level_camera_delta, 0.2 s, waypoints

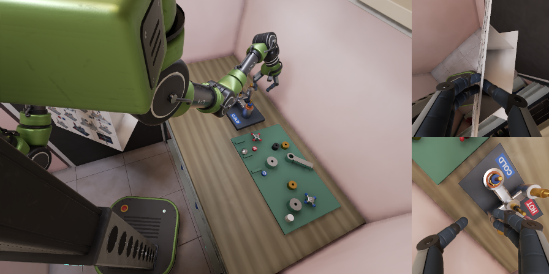R 335 650 755, -3 100 2, -99 -3 17, 43, tips 0 -31 146, 12 30 147, -12 30 147. L -517 599 605, -29 96 -2, 37 13 92, 0, tips 0 7 144, 12 -6 146, -12 -7 146. Base. Camera 1671, 7 82 56, 100 -8 0

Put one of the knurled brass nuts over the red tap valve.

R546508427499499501499t500500500i500500500m500500500 L501499499501500501500t500475485i500524486m500522488 B500500500
